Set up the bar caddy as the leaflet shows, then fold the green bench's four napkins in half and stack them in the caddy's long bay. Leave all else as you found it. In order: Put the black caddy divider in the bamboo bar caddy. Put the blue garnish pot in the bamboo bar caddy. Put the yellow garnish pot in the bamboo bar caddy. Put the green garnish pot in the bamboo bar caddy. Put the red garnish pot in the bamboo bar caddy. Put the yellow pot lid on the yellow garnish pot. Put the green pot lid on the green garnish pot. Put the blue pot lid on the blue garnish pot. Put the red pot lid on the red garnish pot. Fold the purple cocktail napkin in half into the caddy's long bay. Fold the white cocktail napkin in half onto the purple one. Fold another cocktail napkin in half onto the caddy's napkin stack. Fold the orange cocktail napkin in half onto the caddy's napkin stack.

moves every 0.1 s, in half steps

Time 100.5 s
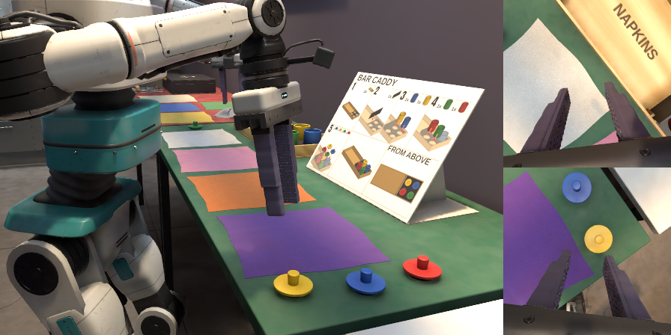C517 R507563398516598492455500411045e436511362 L478560640504599515598499479045e405472619

R503522489499496499500 L433508571487498504500
R503522489500496500497 L431508570487500504497
R503522489499496499500 L431508570487500504500
R503522489 L432512568487500504500
R500522489499496499500 L435520568490500504500
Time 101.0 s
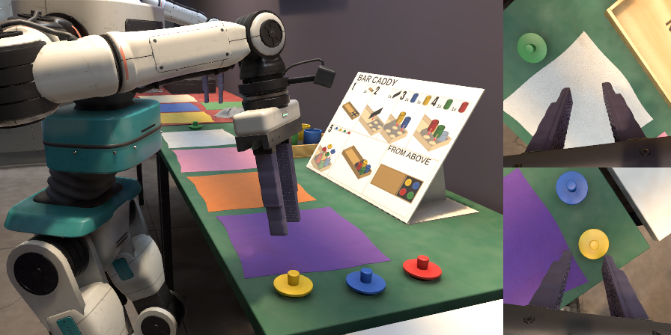C517 R508569395517598492458500409042e433513361 L459563660501600502598499480042e397476618

R501522487 L437528567493498504500
R503524489499496499500 L438536565
R503522489 L441542563500500500497
R501518490501496499500 L449542554
R500516492501498499497 L459536544
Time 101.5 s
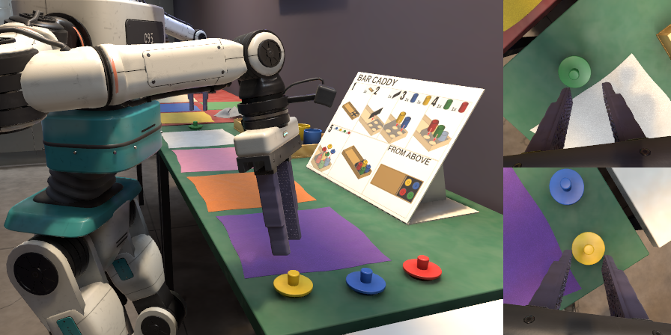C517 R508575392519598493461500408042e431515360 L444574676501600499598499480042e397484621

R501512493499498499500 L470526533
R503508497 L480518523
hold
R500500500 L497502503501500501500
hold
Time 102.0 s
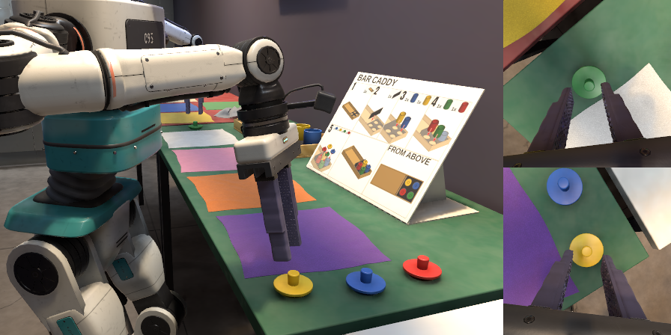C517 R508577392519598492462500408039e430515360 L440577680500600499598500480039e397487622

hold
hold
hold
R507524499 L501522499
R511546497 L504544499
R513556496 L507554499
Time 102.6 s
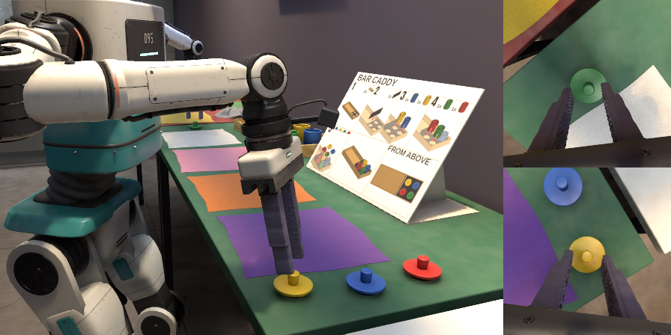C517 R510583391519598492462500408039e431517361 L441583680500600499598500480039e398489623

R513550496 L506550500
R508532497501500499500 L503530500
hold
R500502500 L499500499
hold
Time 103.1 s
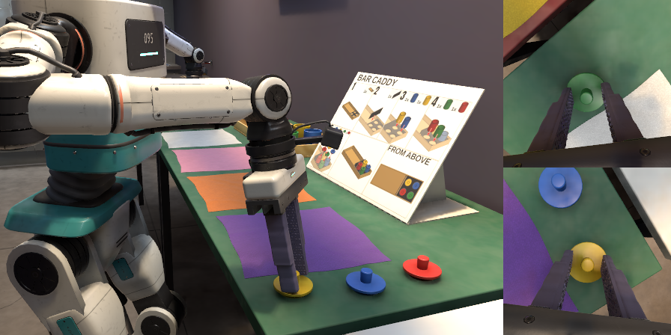C517 R512588391519598492462500408039e432519361 L441589679500600500598500480039e400492624

R500502500500500500492 L500500500500500500492
hold
hold
R500502500500500500492
L500498500500500500492
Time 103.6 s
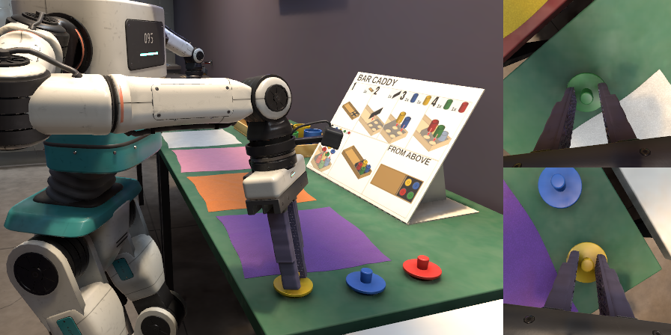C517 R512588391519598492462500408023e432519361 L441589680500600500598500480026e400492624

R499502501500500500492
L500500500501500501492
R499502501501500501493
L500500500500500500492
R499502501500500500493
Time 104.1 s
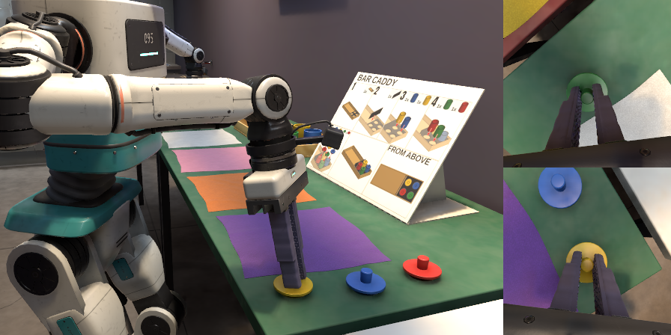C517 R512588391519598492462500408016e432519361 L441589680500600500598500480016e400491624

hold
hold
R500496500 L501476499500500500493
R500488500 L504450496
R500478500 L506428494
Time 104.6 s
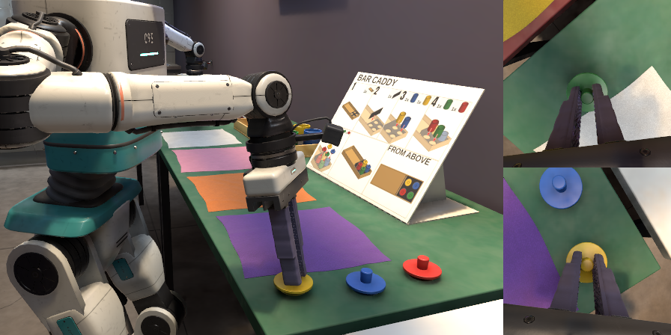C517 R512587391519598492462500408016e432519361 L442583679500600500598500480016e399489623

R500474500 L508418491
R500470500 L513416484
R500470500 L522424474499502499500
R500470500e501484499 L535442462499506499500
R500472500 L544458450500512500500
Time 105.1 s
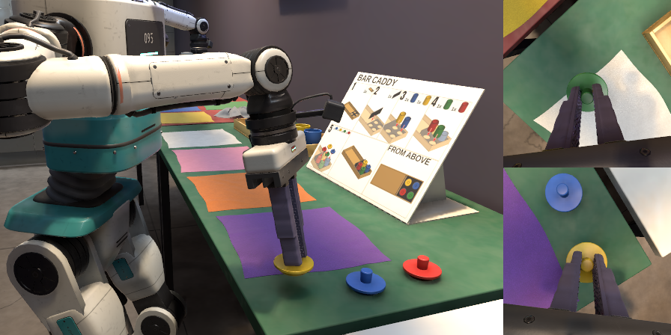C517 R511579391519598492462500408016e432516361 L448562672500600500597500477016e396480619

R501472501 L555476439500516500500
R501472504 L563486430499516499500
R500472506 L567492426497516500500
R500472508500498500500 L567494423497516500500
R499474510 L567496423500516500500
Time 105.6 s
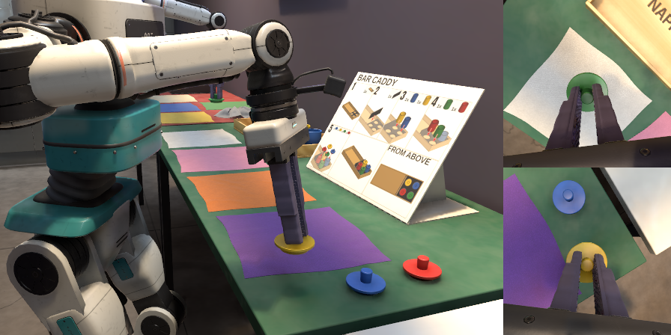C517 R512571392520598492463500407016e433514361 L465558652500600500593501462016e399476619

R499476510500498500500 L567494423499518499500
R500476511500498500500 L567494423499518499500
R500474514500496500500 L567494426499516499500
R499476516 L567494426500516500500
R499478518501498501500 L567492423500516500500
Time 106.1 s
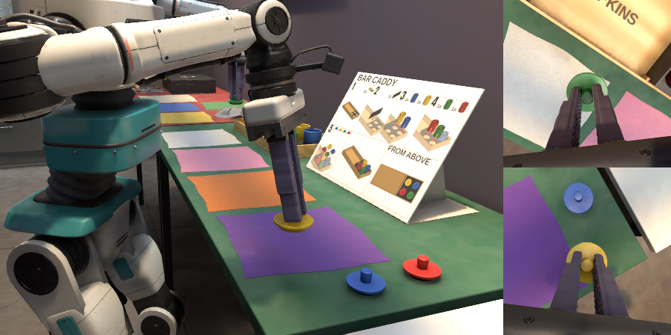C517 R511564396520598493465500406016e435512362 L484556632500600501585501448016e409477622

R499478518501496501500 L567492423499516499500
R499476518500496500500 L566494425497516500500
R497476520 L566494425497516500500
R499478518500498500500 L567494426499516499500
R500480517500496500500 L562494432500516500500
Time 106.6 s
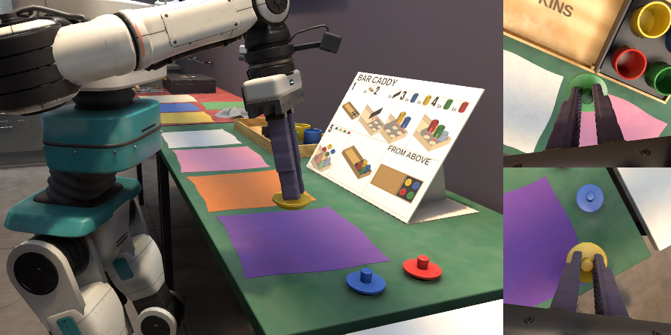C517 R511558401520598494468500405016e438510363 L502554611500600500576501436016e427486628

R499482516 L556496437500516500500
R497484514500498500500 L549498445499514499500
R499486513 L544500453499510499500e588642488
R500486511500498500500 L539502457500508500500e582606474
R500486511 L541500453501510499500e571552471
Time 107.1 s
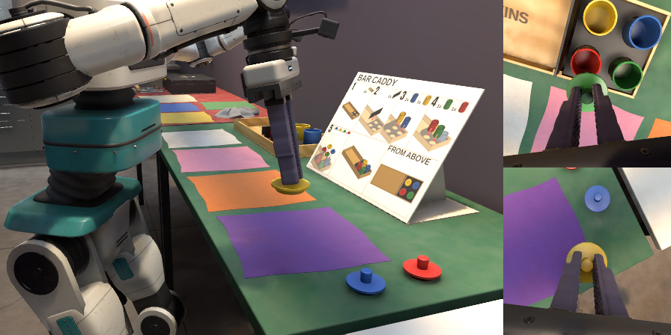C517 R511554405520598494469500405016e440509364 L515554597500600500569500428016e451516626

R499484513501498501500 L548510443501512499500e566524470
R499480516500496500500 L555520436500514500500e568516466
R500480517 L544534450500510500500e541504479
R499484516500498500500 L524546473499506499500e510494496
R497486511 L508546489e490492507
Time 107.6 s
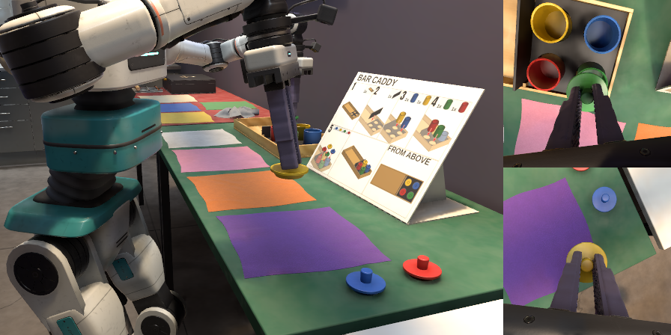C517 R510549409520598494472500404016e443507365 L525562585499600501562501422016e464520620

R499490507 L503538497
L500522500
R500500503500498500500 L499508501
hold
R500500500 L500500500
hold
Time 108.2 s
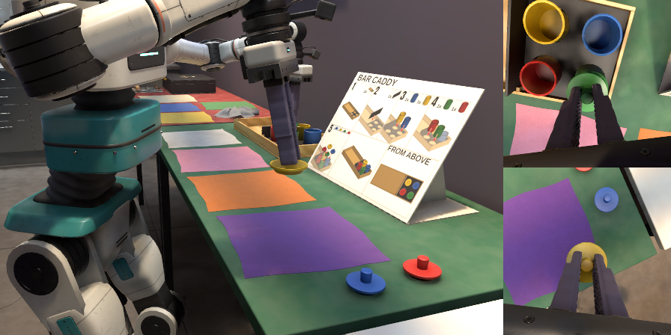C517 R510548410520598494472500404016e444507366 L525566585500600500562500422016e462519621

L500502497
L499504496
L500506494
L500508494
L500512497
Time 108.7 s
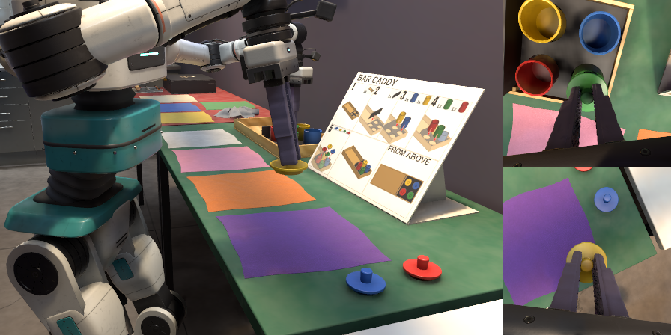C517 R510548410520598494472500404016e444507366 L525568584500600500562500422016e463520621

L500514500
L500514500
L500512500
L500510500
L500510500
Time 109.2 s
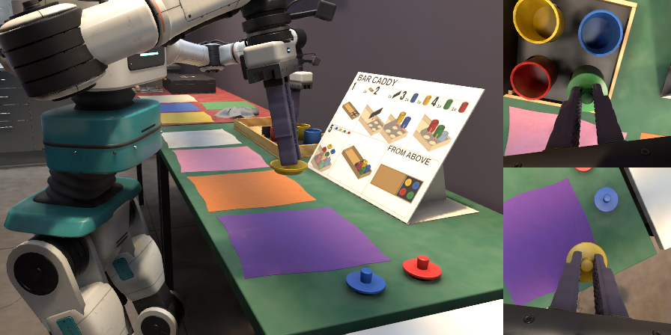C517 R510548410520598494472500404016e444507366 L525571584500600500562500422016e462520621

L500508500
L500506500
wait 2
L500508500
L500510500
L500512500
L500516500
L500518500
L499520501
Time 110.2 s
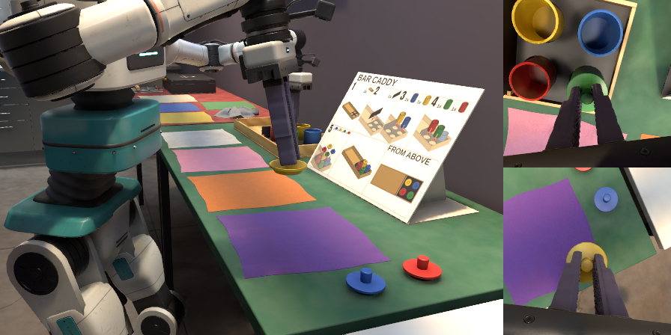C517 R510548409520598495472500404016e444507366 L525572584501600500562500422016e462521621

L499522501
hold
hold
L500516500
L500508500
L500502500
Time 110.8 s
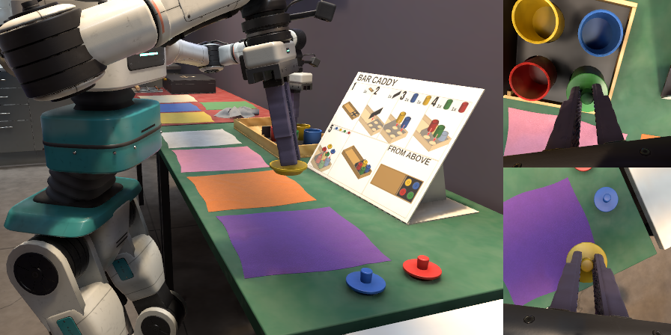C517 R510548409520598494472500404016e444507366 L526572584500600500562500422016e462521621

L499496501
hold
L500496500
hold
hold
L501502499
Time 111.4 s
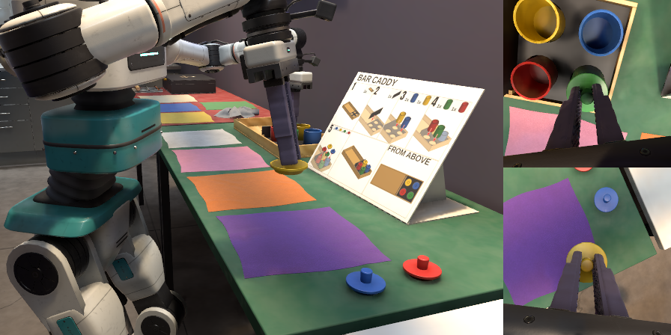C517 R510548410520598494472500404016e444507366 L525571584500600500562500422016e462521621

L501506499
hold
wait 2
L500502500500500500516
hold
hold
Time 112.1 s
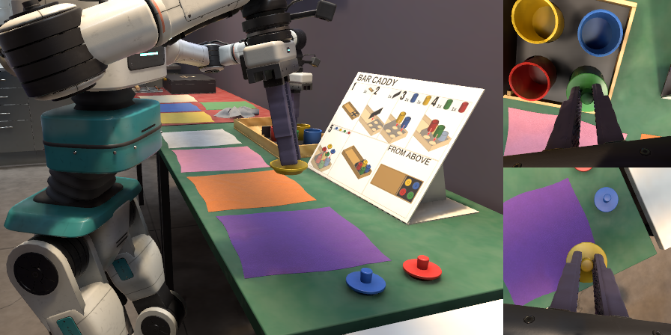C517 R510548410520598494472500404016e444507366 L526572584500600500562500422016e462521621

hold
hold
hold
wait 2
L499478499
L499452499
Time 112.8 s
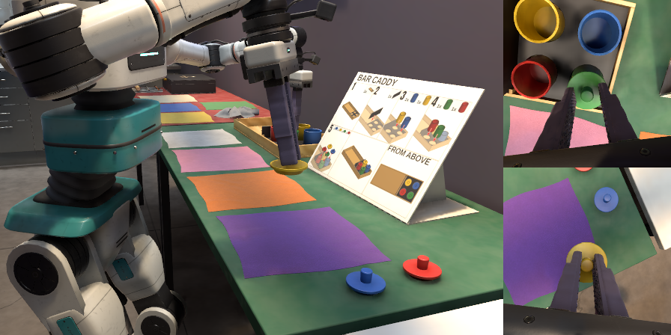C517 R510548410520598494472500404016e444507366 L525569583500600500562500422032e462520621

L494432494
L487424487500502500509e511478497
L473426470500506500500e508464500
L459434456501508501515e508460500
L454446452500508503500e504466501
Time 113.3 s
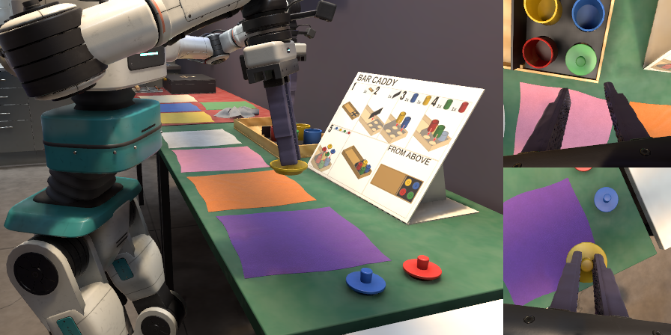C517 R510548410520598494472500404016e444507366 L518550576501600501559500419047e465513620

L459456459499508501503e506468500
L469468469e503474500
L479478476499504501500e504484499
L489488486e503492500
L496498496e501498501
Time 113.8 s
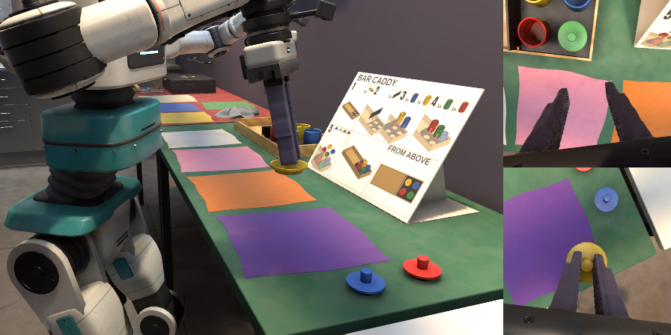C517 R510548410520598494472500404016e444506366 L512543569500600500555500417050e466507620

Le500500500
hold
hold
B500500504
B500500512
B500500521
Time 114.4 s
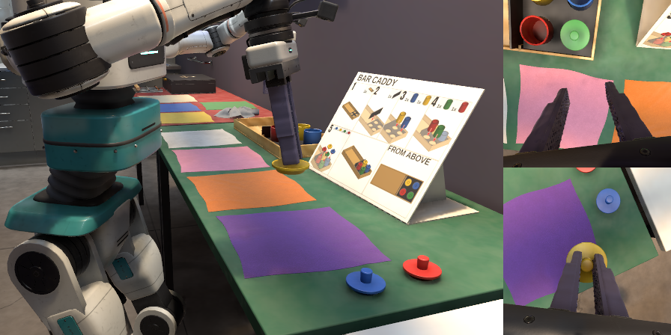C517 R511548411520598495474500403016e446506366 L511543571500600500557500418050e464507621

R500498503 B500500529
L499500501 B500500537
B500500545
R501500501 L499500501 B500500552
B500500558
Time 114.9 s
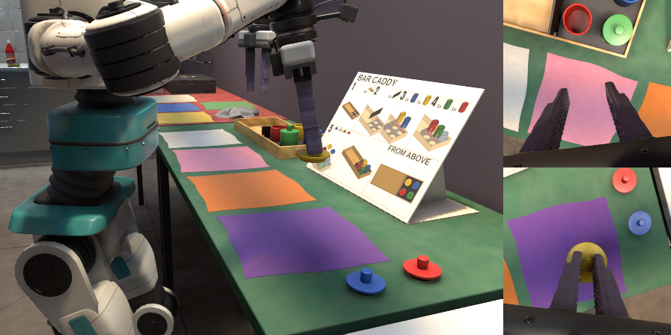C517 R523548429521598498489500401016e465506374 L498543587500600500569500427050e444507628

B500500564
B500500569
L499500501 B500500573
B500500576
B500500578
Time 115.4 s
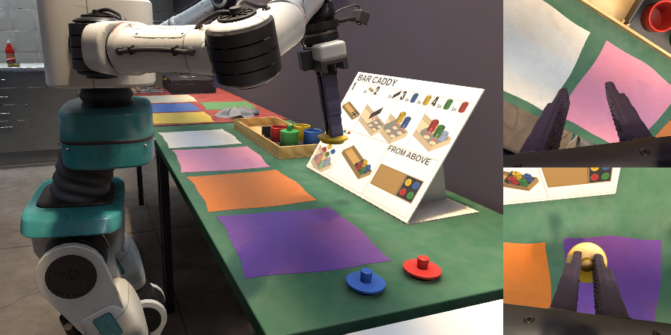C517 R537548463520598503516500401016e495506395 L470543608500600500585500448050e407507634

B500500580
L500500500500498500500 B500500581
R499500501 B500500581
B500500580
R500500500 B500500578
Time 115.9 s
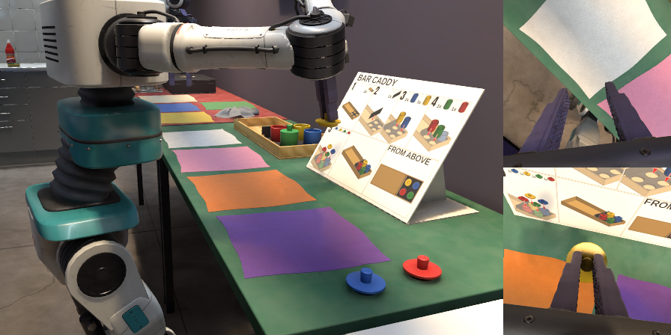C517 R540548501519598509542500409016e522506428 L436543622500600500597500475050e364507628

B500500574
B500500570
B500500566
B500500561
B500500554
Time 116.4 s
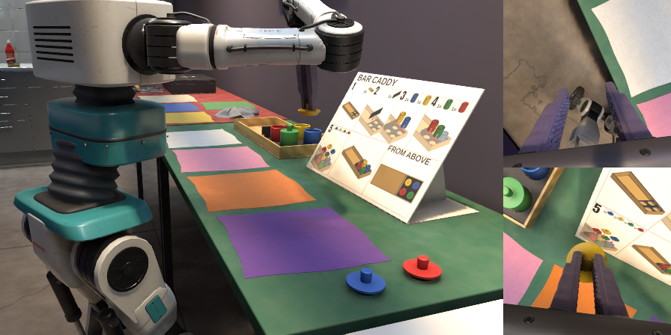C517 R533548541515598514567500426016e535506461 L398543626500600500600500504050e331507613

B500500548
R501500499 L503500500 B500500541
B500500533
B500500524
R501500499 B500500516
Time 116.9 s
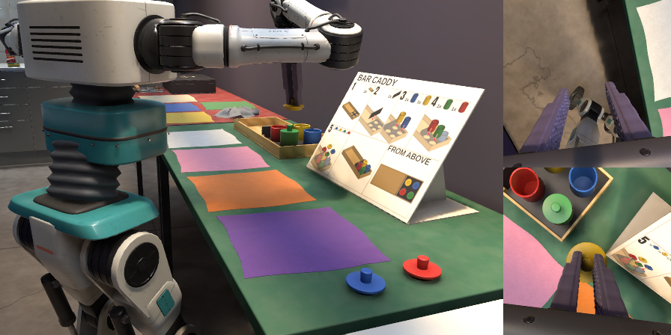C517 R526548558513598516577500436016e539506480 L380543624500600500598500518050e314507602

L503500500500502500500 B500500508
R500500497
L500500500
hold
hold
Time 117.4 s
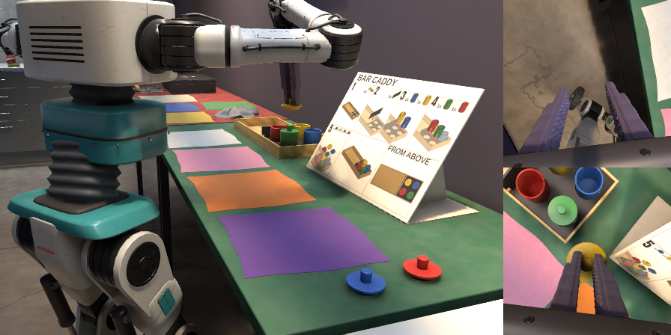C517 R524548560513598517578500437016e539506482 L378543624500600500598500519050e313507600

R506502520500498500500
R512506542500496500500
R516510561500494500500
R519512572501494499500
R522512578501492499500
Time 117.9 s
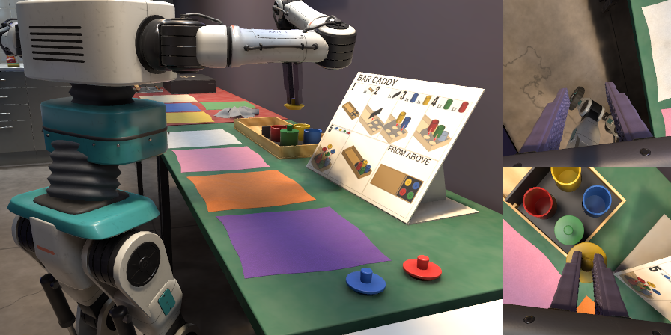C517 R528550572512598517580500440016e537507492 L378543624500600500598500519050e313507600

R523510582501492499500
R523510585501492499500
R523512585501492499500
R523512585501492499500
R523512585501492499500
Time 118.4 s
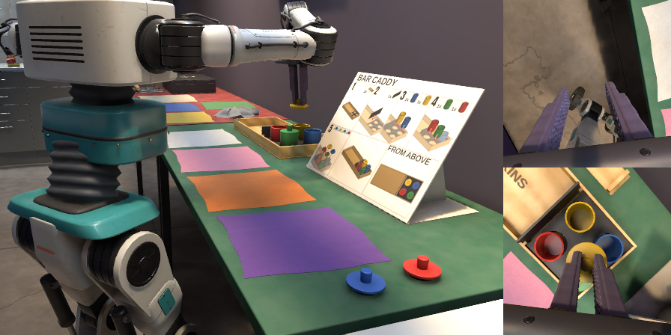C517 R534553595510598517585500447016e530506511 L378543624500600500598500519050e313507600

R523516579503492497500
R520524568503494497500
R513538544
R506548520501498499500
R503544506
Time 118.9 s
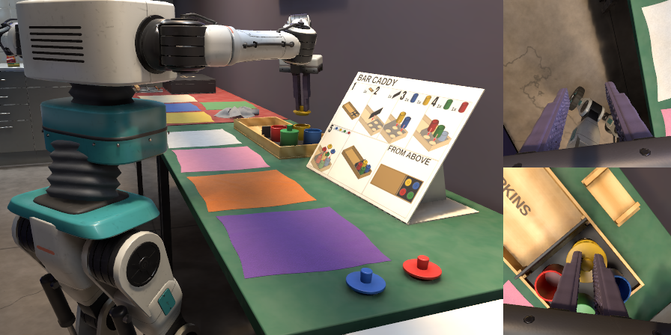C517 R538562609511598518587499451016e522508524 L378543624500600500598500519050e313507600

R501530501
R500516500
hold
R500500500
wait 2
R500504500
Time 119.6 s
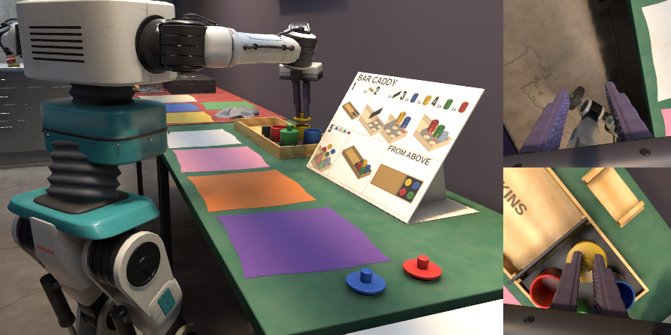C517 R538566610511598518587500451016e522510523 L378543624500600500598500519050e313507600

R500508500
R500510500
R500512500
R500514500
R500514500
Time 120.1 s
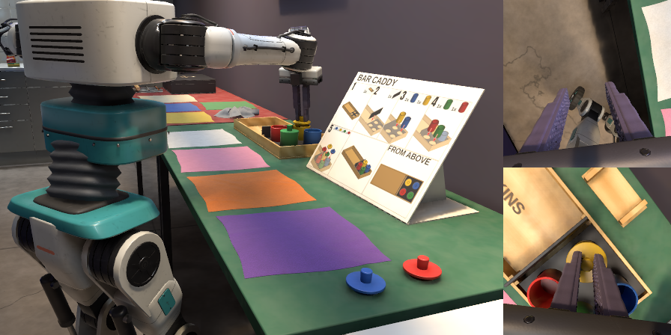C517 R538570610510598518587500451016e522511523 L378543624500600500598500519050e313507600

R500512500
R500510500
R500508500
R500506500
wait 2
R500502500500500500516
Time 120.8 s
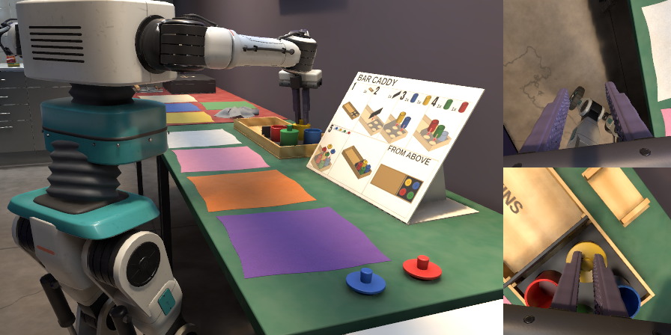C517 R538572610510598518587500451016e522512523 L378543624500600500598500519050e313507600

hold
hold
hold
hold
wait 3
R499480496
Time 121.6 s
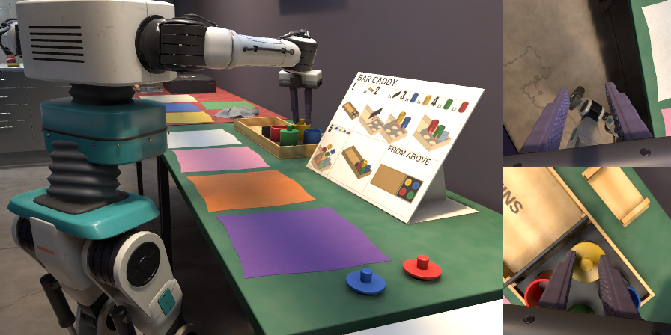C517 R538572610510598518587500451032e522512523 L378543624500600500598500519050e313507600

R497456492
R496436487
R494432480500502500500
R494442460500510500500
R494462441500518500503
